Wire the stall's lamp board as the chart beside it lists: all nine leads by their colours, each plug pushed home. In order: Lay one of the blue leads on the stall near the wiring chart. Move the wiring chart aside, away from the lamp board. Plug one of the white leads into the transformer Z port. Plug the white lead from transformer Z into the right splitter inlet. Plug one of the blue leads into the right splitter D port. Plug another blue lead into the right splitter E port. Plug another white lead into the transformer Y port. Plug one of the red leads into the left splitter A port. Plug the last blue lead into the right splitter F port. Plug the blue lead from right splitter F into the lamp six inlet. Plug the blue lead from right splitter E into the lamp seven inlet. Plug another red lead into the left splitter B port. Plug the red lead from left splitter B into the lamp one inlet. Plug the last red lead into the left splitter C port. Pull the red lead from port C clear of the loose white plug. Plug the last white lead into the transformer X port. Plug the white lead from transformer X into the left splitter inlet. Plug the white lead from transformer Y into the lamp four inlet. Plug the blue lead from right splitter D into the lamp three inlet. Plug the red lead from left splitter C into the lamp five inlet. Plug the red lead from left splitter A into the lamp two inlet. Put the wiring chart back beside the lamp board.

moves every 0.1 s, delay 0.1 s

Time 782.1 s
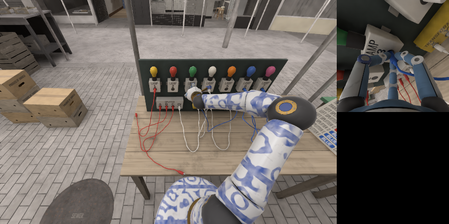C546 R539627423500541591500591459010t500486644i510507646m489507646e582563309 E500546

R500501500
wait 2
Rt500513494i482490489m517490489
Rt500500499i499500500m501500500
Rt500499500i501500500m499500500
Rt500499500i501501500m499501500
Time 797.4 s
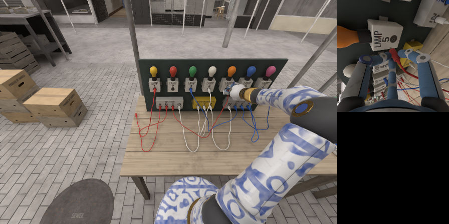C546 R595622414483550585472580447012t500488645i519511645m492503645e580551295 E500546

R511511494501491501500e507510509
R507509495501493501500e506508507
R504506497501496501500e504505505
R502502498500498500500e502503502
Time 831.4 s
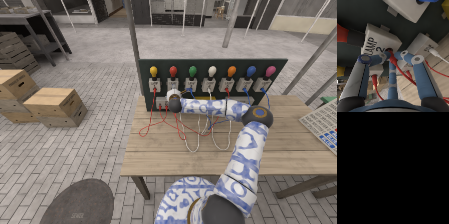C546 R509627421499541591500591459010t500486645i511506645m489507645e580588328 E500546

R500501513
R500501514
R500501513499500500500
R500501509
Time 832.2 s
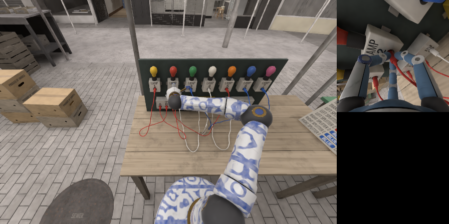C546 R509627422499541591500591459010t500487644i511506645m489507645e580588328 E500546

hold
R500501500500500500500t500513493i483491489m517490489
Rt500501500i499500500m501500500
Rt500499500i501500500m499500500
Rt500499500i501501500m499501500
Rt500499499i501501499m499501499
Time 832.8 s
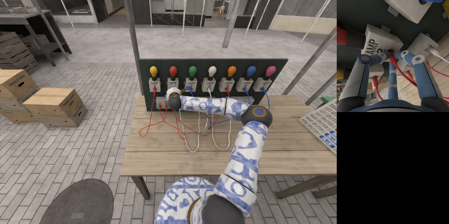C546 R509627422500541591500591459016t500483645i513507645m486508646e580588328 E500546

Rt500498499i502501499m499501499
Rt500492500i508505500m492505500
Rt500490501i508505501
hold
Rt500498501i503502501m497501501
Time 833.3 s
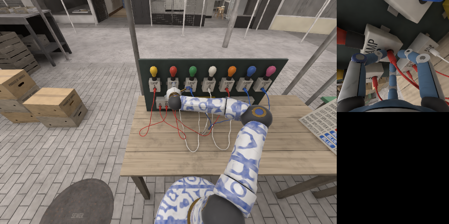C546 R509628422500541591500591459032t500475645i520512646m479512646e580588328 E500546

R500498498
R500495493
R500490483i501501500m500501500
R501485471
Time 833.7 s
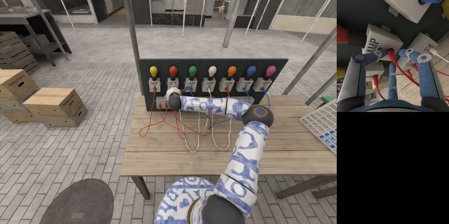C546 R508626419499541591500591459034t500474646i521512646m478512647e581586326 E500546

R501481464
R500479462e509483484
R500483470
R500492485
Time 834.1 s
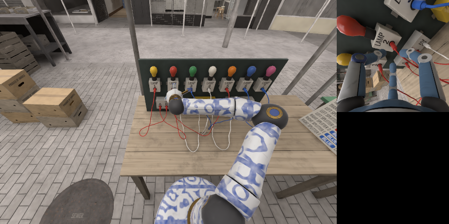C546 R509618405499540591500591460035t500474646i522513646m478513646e585579320 E500546

hold
hold
hold
R484496495
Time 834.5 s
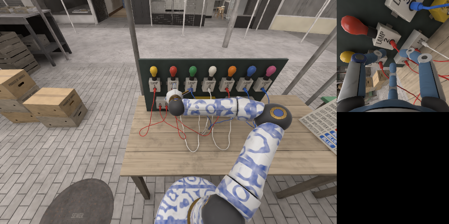C546 R508617404500541591500591459035t500474646i522513646m478513646e585578320 E500546

R468493491
R459492489
R460492489e466494517
R460492490e465496516
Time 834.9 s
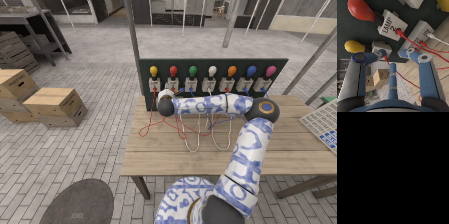C546 R492614399500541591500591459035t500474646i522513646m478513646e573576326 E500546

R462493490e467496513
R476495494
R492498497
R500500500
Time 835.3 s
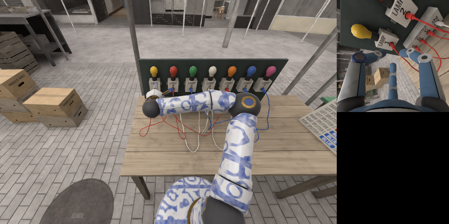C546 R484613397500541591500591459035t500474646i522513646m478513646e564575329 E500546

R500500500
hold
hold
B500499500
B500496500
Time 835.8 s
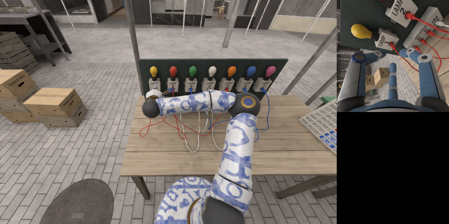C546 R484613397500541591500591459035t500474646i522513646m478513646e564575329 E500546

B500490500
B500485500
B500479500
B500474500
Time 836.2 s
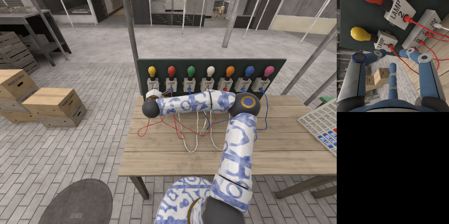C546 R484613397500541591500591459035t500474646i522513646m478513646e565575329 E500546

B500469500
B500465500
B500460500
B499456500
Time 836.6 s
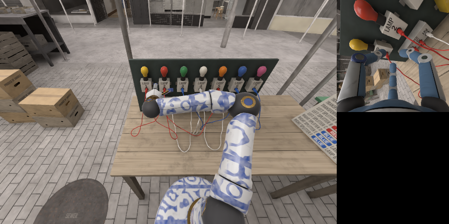C546 R484613397500541591500591459035t500474646i522513646m478513646e564574329 E500546

B499452500
B500448501
B500445501
B500442500
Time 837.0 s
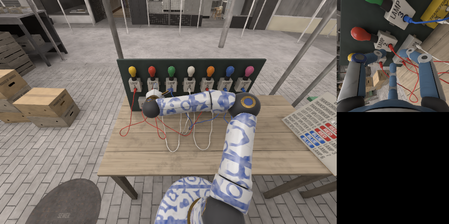C546 R484613397500541591500591459035t500474646i522513646m478513646e567575329 E500546

B500439500
B500437500
B499436500
B499434500
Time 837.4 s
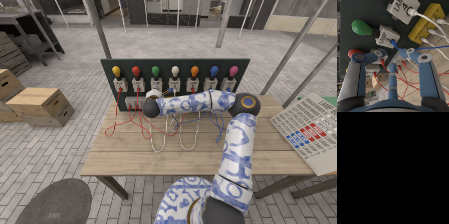C546 R484613397500541591500591459035t500474646i522513646m478513646e564575329 E500546

B500433500
B500433500
B500434501
B500434501
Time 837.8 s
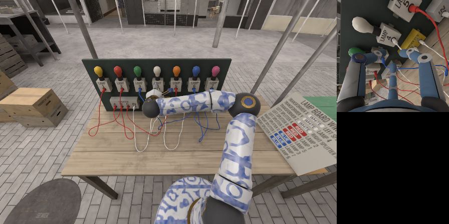C546 R484613397499541591500591459035t500474646i522513646m478513646e564575329 E500546

B500435500
B499436500
B499438500
B500440500
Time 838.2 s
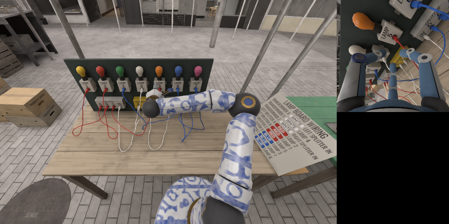C546 R484613397499540591500591460035t500474646i522513646m478513646e564575329 E500546

B500443500
B500447501
B500450500
B500453500
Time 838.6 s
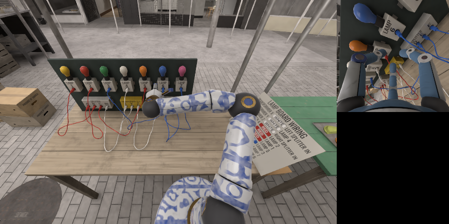C546 R484613397499540591500591460035t500474646i522513646m478513646e564575329 E500546

B499457500
B499462500
B500467500
B500472500
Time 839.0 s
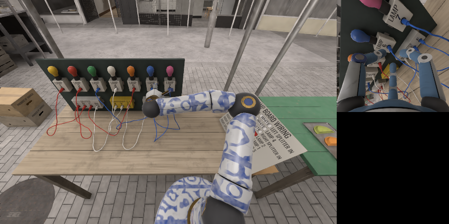C546 R484613397499540591500591460035t500474646i522513646m478513646e565575330 E500546

B500477500
B500482500
B500487500
B500492500
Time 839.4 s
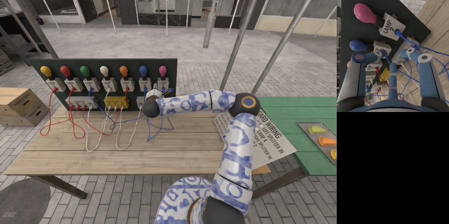C546 R484613397499541591500591459035t500474646i522513646m478513646e564575329 E500546

hold
hold
hold
hold
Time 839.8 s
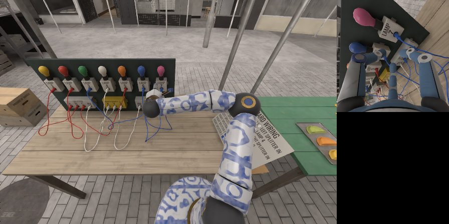C546 R484613397499541591500591459035t500474646i522513646m478513646e564575329 E500546

hold
R506500503499502500500
R524501513497508500500
R552503526493516499500
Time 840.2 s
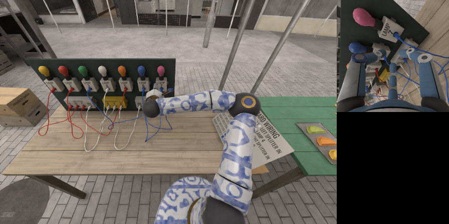C546 R486613398502541591499591459035t500474646i522513646m478513646e565574329 E500546

R585506535488525499500e523503492
R615508534483533501500e530504488
R639510524478539505500e535504483
R653511506475543509500
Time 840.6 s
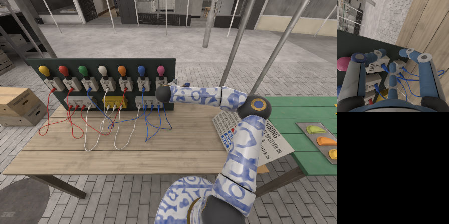C546 R525616411534558574480581446035t500475646i522513646m478513646e577576323 E500546

R657511484474544514500
R651508464475542520500
R636505449478538526500e537503467
R616500441484534529500e533502466
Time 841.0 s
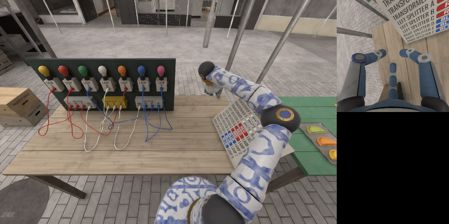C546 R588621401545587522430549449035t500475646i522513646m478513646e593577311 E500546

R595495439490529528500e528502467
R575492444495523525500e522503470
R556492453499518521500e517502475
R538492466501512515500e511501481
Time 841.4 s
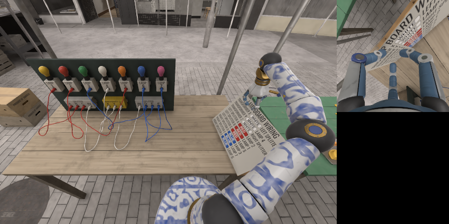C546 R626619374508600499402507480035t500475646i522513646m478513646e603578298 E500546

R521495480501507508500
R508498492500503503500
hold
R500500500
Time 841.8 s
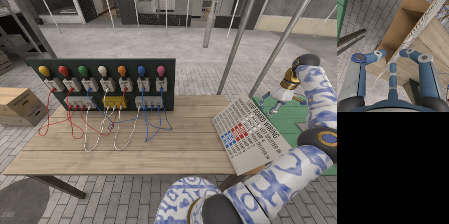C546 R631618369500600500401500486035t500475646i522513646m478513646e605579296 E500546

hold
R499499499t500496500i503501500m497501500
R491499496500502500500t500491500i508504500m492504500
R484502494500504500500t500486500i513507500m487507500
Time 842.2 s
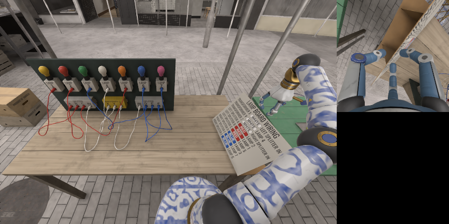C546 R630618368500600500401500487041t500471646i525514646m476514646e606578294 E500546

R487515495
R493528498
R494530499
R491525498
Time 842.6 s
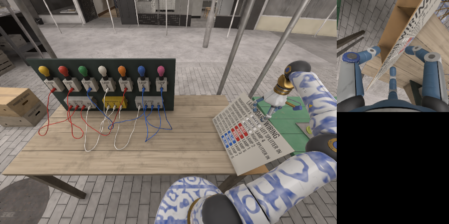C546 R626627367500600500401500489064t500460646i535520646m465520647e609580289 E500546

R487521498
R488519499
R496512500
R504505501
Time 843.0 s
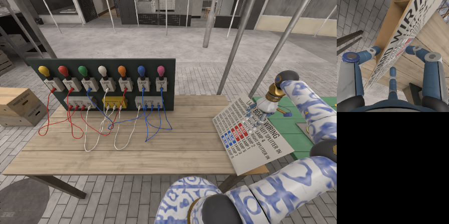C546 R622635367500600500401500489065t500460646i535520646m465520647e611581287 E500546

hold
hold
hold
Rt500505500i496498500m505497500
Rt500511500i491495500m510494500
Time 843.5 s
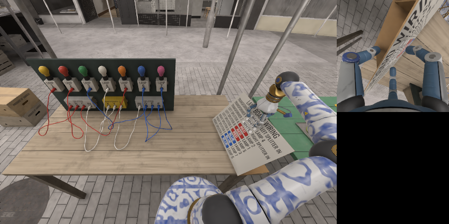C546 R623635367500600500401500489065t500460646i535520646m465520647e611582287 E500546

Rt500511500i490494500m510494500
Rt500511500i490494500m510494500
Rt500511500i490494500m510494500
Rt500507500m506496500
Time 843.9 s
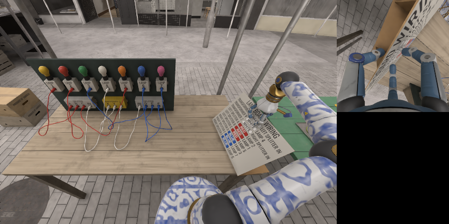C546 R623635367500600500401500489039t500473646i524514646m476514647e611582287 E500546

Rt500507498i491495497m510494496
Rt500501500i499500500m502499500
Rt500502499i498499499m503498499
Rt500511495i486492493m513492493
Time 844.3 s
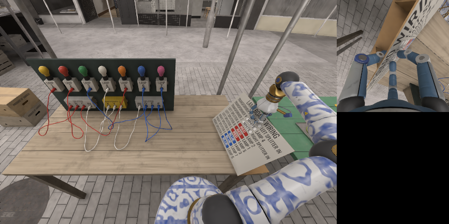C546 R623635367500600500401500489023t500480646i517510645m484509646e611582287 E500546

Rt500500501i500500501m500500501
Rt500502500i497498499m504498499
Rt500507497i492495496m509494495
Rt500498501i504502502m495503502
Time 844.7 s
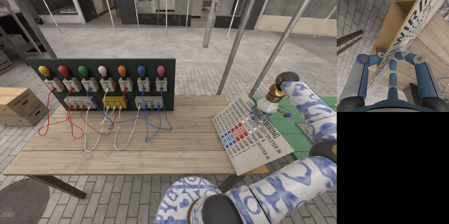C546 R623635367500600500401500489013t500484645i512507644m489507644e611582287 E500546

Rt500497503i502501504m498500504
Rt500495503i504502505
Rt500497501i499499502m501499502
Ri496498500m505497500
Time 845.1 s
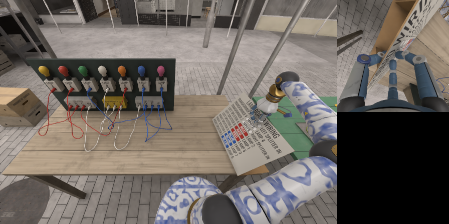C546 R623635367500600500401500489015t500481647i513507647m488507647e611582287 E500546

Ri495497500m505496500
Ri495497500m506496499
Ri495497500m506495499
Ri495497499
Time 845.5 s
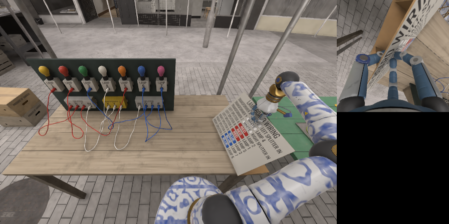C546 R623635367500600500401500489010t500481647i508505647m492505648e611582287 E500546

Rt500511496i487492492m514491491
Rt500522489i475485479m526485478
Rt500528483i467482468m533481467
Ri468482469
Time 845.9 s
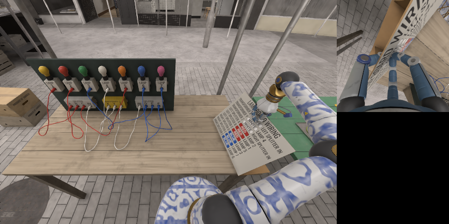C546 R623635367500600500401500489002t500484646i506502646m495503646e611582287 E500546

Rm532482469
Ri469483470
hold
hold
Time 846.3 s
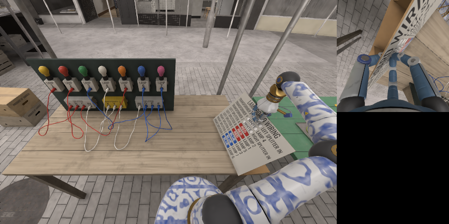C546 R623635367499600500401498489001t500485645i505502646m496502646e611582287 E500546

R485485498
R470471497e493482494
R466466496e492481495
R470470496t500522486
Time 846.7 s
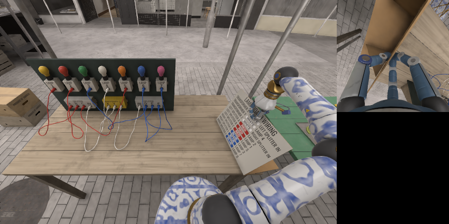C546 R614627366500600500401500489000t500489643i505501645m496501646e609577286 E500546

R474470497i469484471
R475473497
R483483498
R494493499
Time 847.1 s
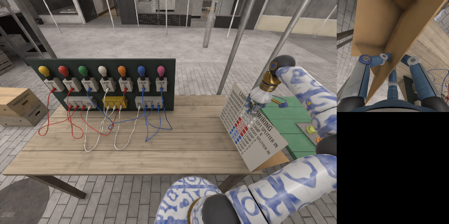C546 R604617365500600500401500489000t500488644i505502645m496502646e605571285 E500546

hold
hold
R497497495500493500500
R495495490500486500500
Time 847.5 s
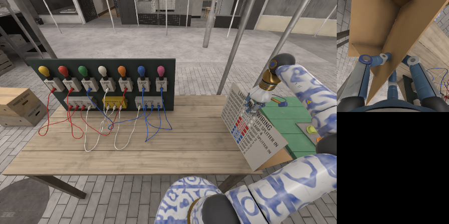C546 R603616363500600500401500483000t500489643i505501645m496501646e605571284 E500546

R494493487501483499500
R494493487500483499500
R494493487500483500500e504502490
R494493487500483500500
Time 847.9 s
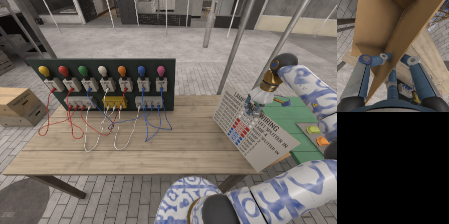C546 R601614359500600500407500462000t500489643i506501645m496501646e607570280 E500546

R494494487500483500500e500496488
R493493487500483500500e497490487
R493493488500483500500e498492488
R493493487500483499500
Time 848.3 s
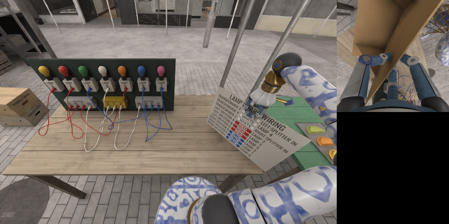C546 R598611353500600500421500438000t500489644i506501645m496501646e607568275 E500546

R486496484500482500500
R479498479500481500500
R475499477500481500500
R475498477500481500500e499497481
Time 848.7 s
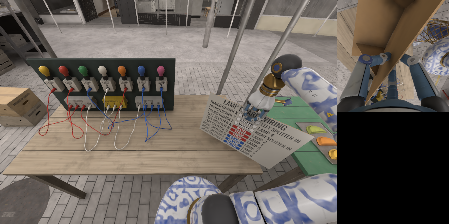C546 R591611346500600500438500421000t500489644i506501645m496501646e607568268 E500546

R475498477500481500500e496493481
R475498477500481500500e498495482
R474499477500481500500
R475499478500481501500
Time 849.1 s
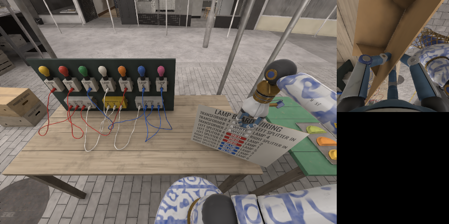C546 R580611336501600500462501407000t500489644i506501645m496501646e607566261 E500546

R475499478500481501500
R473499477500481500500
R463499478500486500500
R453499479500491501500
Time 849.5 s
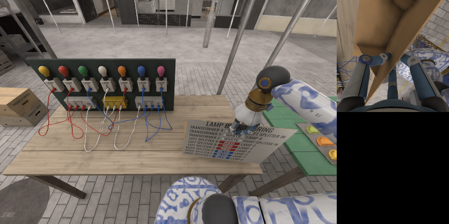C546 R568611327501600501487501401000t500489644i506501645m496501646e607567258 E500546

R447499480499494501500
R447498480499495501500e490488510
R447498480499495501500e490489515
R450499481500495501500e491490518
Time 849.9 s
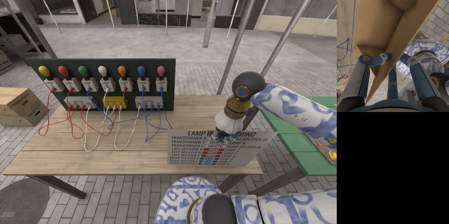C546 R547610319501600500495500400000t500489644i506501645m496501646e603562262 E500546

R467499487e495494514
Re499499506
hold
hold
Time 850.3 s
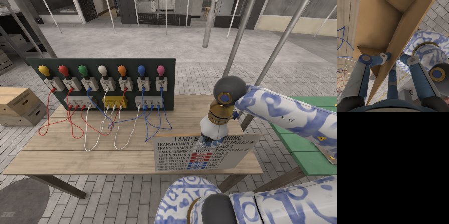C546 R538611315501600500498500400000t500489644i506501645m496501646e601560265 E500546

R499499500500500501500
hold
B500501500
B500505500
